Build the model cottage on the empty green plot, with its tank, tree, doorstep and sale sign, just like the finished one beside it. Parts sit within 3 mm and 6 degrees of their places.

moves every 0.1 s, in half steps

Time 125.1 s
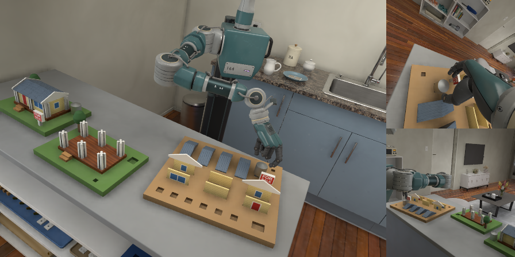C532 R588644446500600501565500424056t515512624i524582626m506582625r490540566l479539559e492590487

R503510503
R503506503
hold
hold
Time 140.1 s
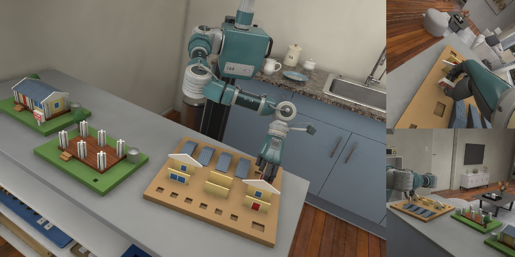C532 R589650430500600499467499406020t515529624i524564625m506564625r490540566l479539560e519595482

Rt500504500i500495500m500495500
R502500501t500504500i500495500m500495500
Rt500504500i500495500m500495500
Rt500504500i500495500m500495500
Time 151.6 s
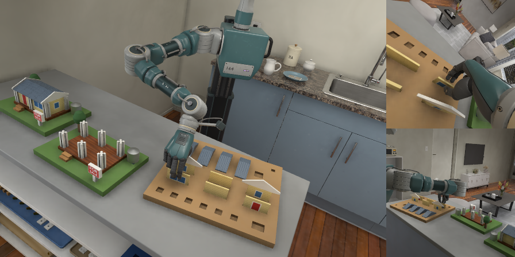C532 R513654425499600496467496406017t515531625i524563626m506563626r490541566l479539559e462593508

R500510503t500505500i500494500
Rt500505500i500494500m500494500
Rt500505500i500494500m500494500
Rt500505500i500494500m500494500
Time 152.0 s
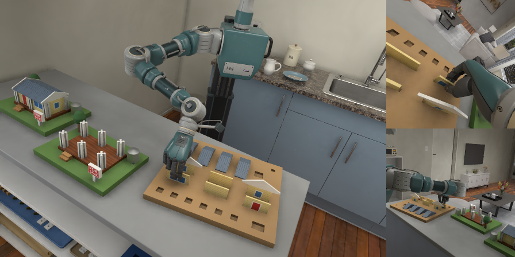C532 R512656425499600496467496406004t515537625i524555626m506555626r490541566l479539559e462594508

Rt500502499i500498499m500498499
Rt500505498i499498498r500500499l500500499
R502496501i499499499r500500498l500500498
R502490501r500500497
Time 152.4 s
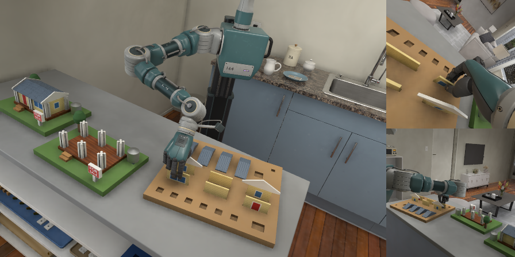C532 R512656425499600496467496406002t515537625i524554625m507555626r490540565l479539558e462594508

R503486503t501504499m500498499l500500498
R502482504
R500474503
R493464502
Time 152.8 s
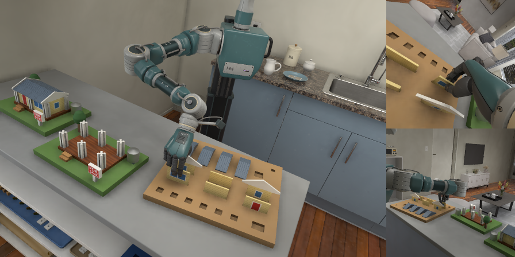C532 R512652425499600496467496406002t515537625i524555626m507555626r490540563l478539556e461592508

R472460506500502500500
R444458509500504500500e470474530
R416458512500506500500e462472544
R401460515500508500500e459478554
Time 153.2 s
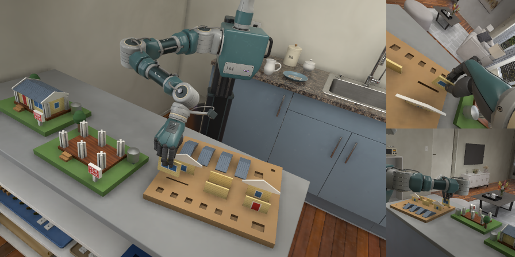C532 R501643426499600496465496407002t515537625i524555626m507555626r490540563l478539556e456588514

R395464515500508500500e460482558
R395466515500508500500e465482556
R393466514500508500500e470484553
R392468515500508500500e473484553
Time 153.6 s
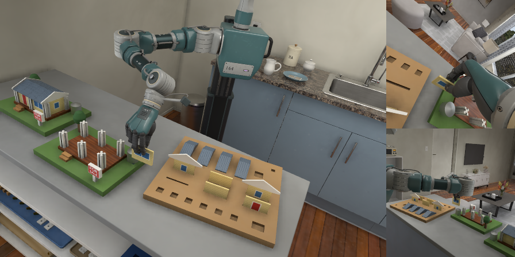C532 R478636428499600496459496409002t515537625i524555626m507555626r490540563l478539556e448584526

R392468515499508502500
R392468515499508502500
R392470515500508500500
R395474515500508500500
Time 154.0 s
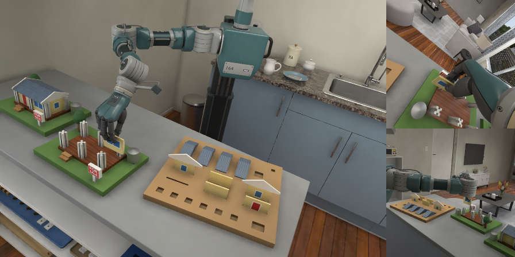C532 R454630431499600496454496411002t515537625i524555626m507555626r490540563l478539556e444581536

R412480513499508502500
R434488511499506502500
R462502508
R485510503
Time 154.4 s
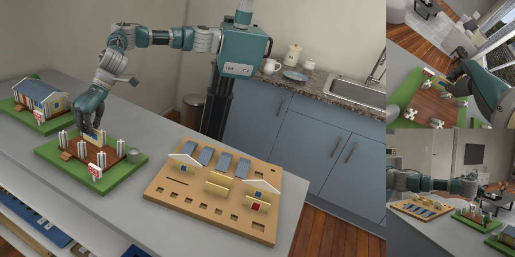C532 R439628433499600495451495413002t515537625i524555626m507555626r490540563l478539556e442581540

R497510503
R503508503
hold
hold
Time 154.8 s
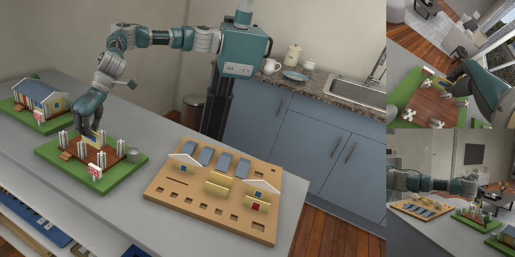C532 R439630433498600495451495413002t515537625i524555626m507555626r490540563l478539556e442581540

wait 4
R502500501
R502502504
R502506504497500500500
R502508504
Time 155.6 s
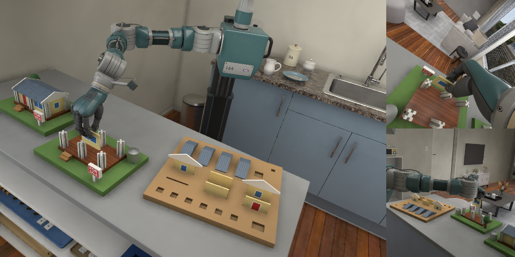C532 R439631433498600495451494413002t515537625i524555626m507555626r490540563l478539556e442582540

R502510504
R502510504498498499500
R502510504
R502510504
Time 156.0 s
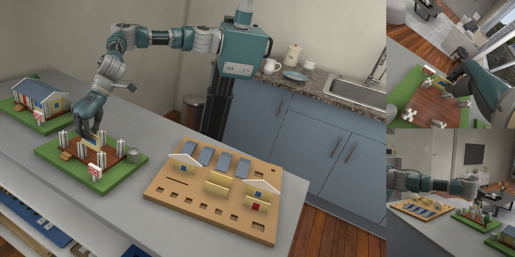C532 R438633433499600494451494413002t515537625i524555626m507555626r490540563l478539556e442582541

R504510501
R503508500
R502504501
hold
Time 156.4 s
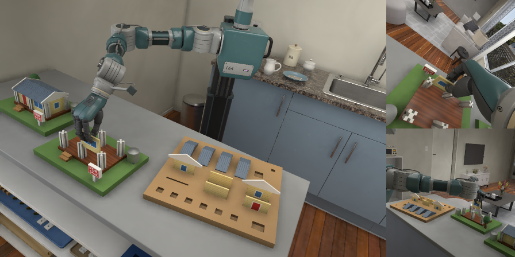C532 R438635433499600493451494413002t515537625i524555626m507555626r490540563l478539556e442582541

hold
hold
R503500503
R503504503
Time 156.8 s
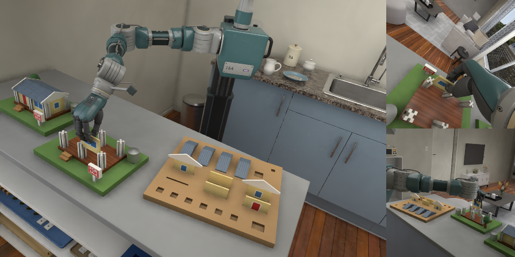C532 R438636433499600493451494413002t515537625i524555626m507555626r490540563l478539556e442582541

R503518503
R503532503
R503538503
R503538503
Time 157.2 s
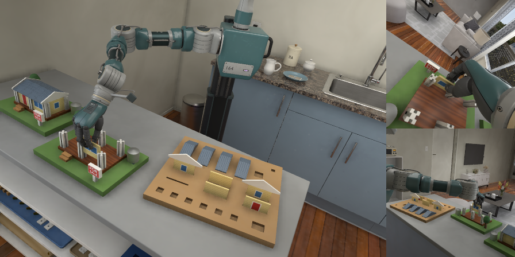C532 R438642433499600494451494413002t515537625i524555626m507555626r490540563l478539556e442584540

R503530503
R503520503
R502510501
R502506501
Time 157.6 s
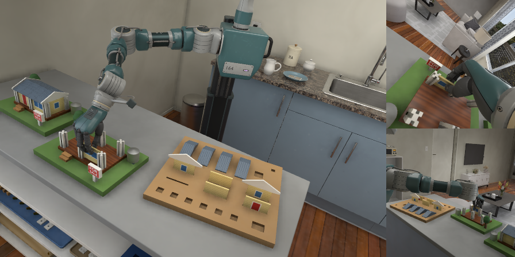C532 R438647433499600493451494413002t515537625i524555626m507555626r490540563l478539556e442585540

hold
hold
hold
R503500503t500502499i500499499m500499499
R503502503t500501500i500499500m500499500
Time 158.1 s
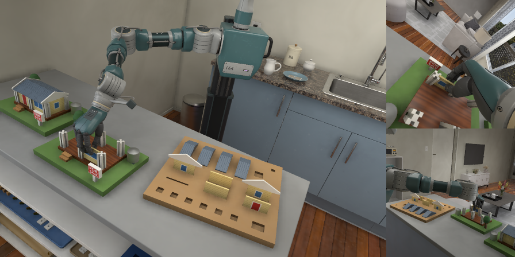C532 R438647433499600493451494413003t515537625i524555626m507555626r490540563l478539556e442585539

Rt500499500i500501500m500501500
Rt500498500i500502500m500502500
Rt500498500i500503500m500503500
Rt500497500i500503500m500503500
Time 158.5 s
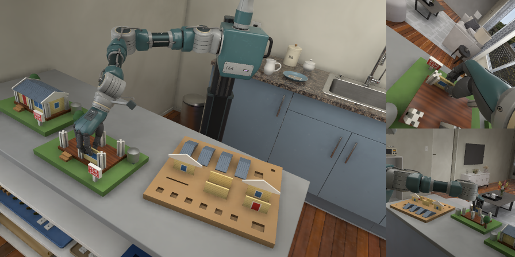C532 R439648433499600494451494413008t515535625i524557626m507557626r490540563l478539556e443585539

Rt500494500i500507500m500507500r500500502l500500501
Rt500496500l500500502
Rr500500502
Rr500500502l501500502
R502496504
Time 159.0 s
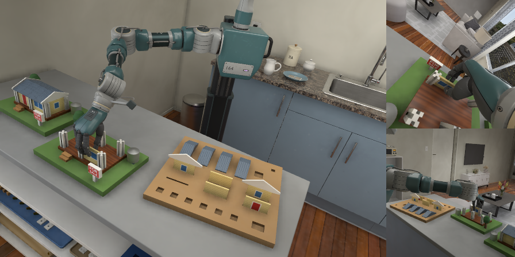C532 R439648433499600494451494413018t515531625i524563626m507563626r490540565l478539559e443585539

R502486504
R504472501
R516458500500500503500e499484494
R535450495e502486491
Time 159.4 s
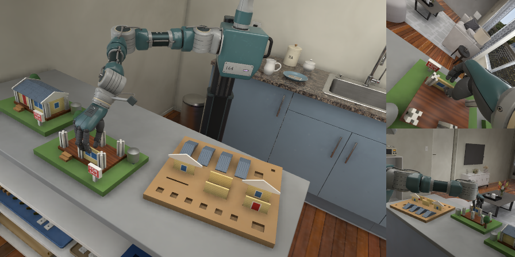C532 R439643433498600494451494413018t515530625i524564626m507564626r490540566l479539559e442584540

R568462489502498504500e506496479
R596482483503496505500e514502457
R613494478505494507500
R616498478505494507500
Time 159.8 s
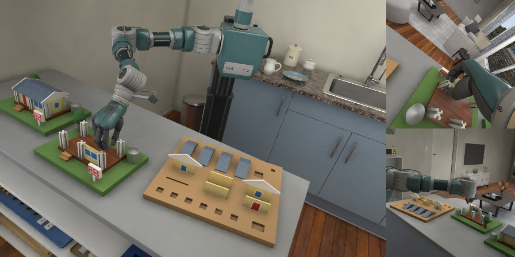C532 R457638429495600496454494412018t515530625i524564626m507564626r490540566l479539559e445583533

R617502479505494507500
R616504481505494507500
R616504481505494507500e540508432
R617504479505494507500e546500427
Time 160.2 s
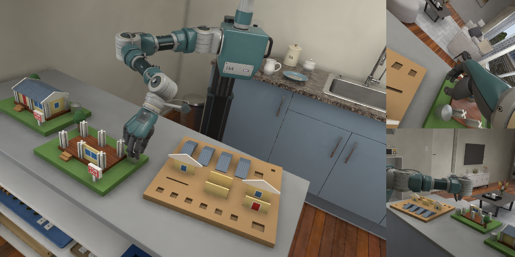C532 R481639425490599499458495409018t515530625i524564626m507564626r490540566l479539559e452585519

R617504479504494508500
R616504478504496508500
R614502480504496508500
R616504481505494507500
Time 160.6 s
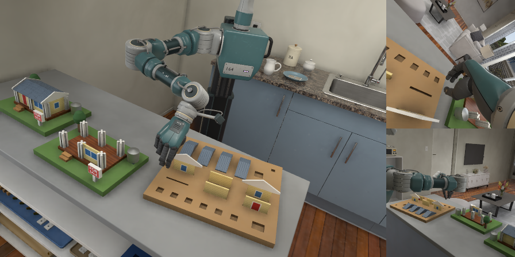C532 R505640421484599501461495408018t515530625i524564626m507564626r490540566l479539559e465586503

R616504481502494507500e577502437
R614506480502494507500
R614508480504494508500
R610512482505496507500
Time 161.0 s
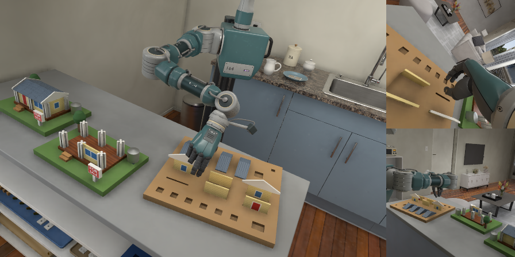C532 R529641416479598503466496406018t515530625i524564626m507564626r490540566l479539559e483587490

R592510485502496504500
R567512490500496503500e561506475
R537514496500498503500e537500486
R516514500e517506495
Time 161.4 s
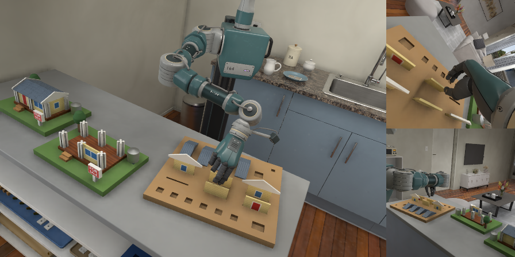C532 R544644414476597505468496405018t515530625i524564626m507564626r490540566l479539559e497589485

R503512503e507508498
R502508501
R502502501
hold
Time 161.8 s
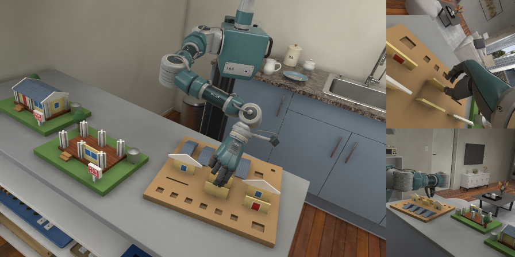C532 R545646413476597505468496405018t515530625i524564626m507564626r490540566l479539559e497590485

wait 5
R500500503
hold
hold
R502498501
hold
hold
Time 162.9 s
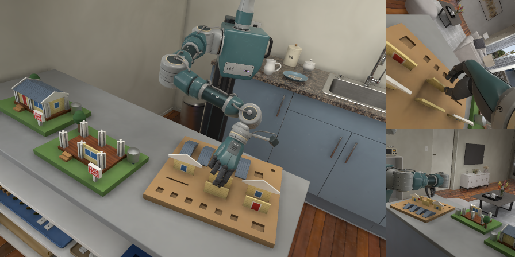C532 R544647413476597505468496405018t515530625i524564626m507564626r490540566l479539559e497590485

hold
R503500503
R503506503
R503522503
R502536501
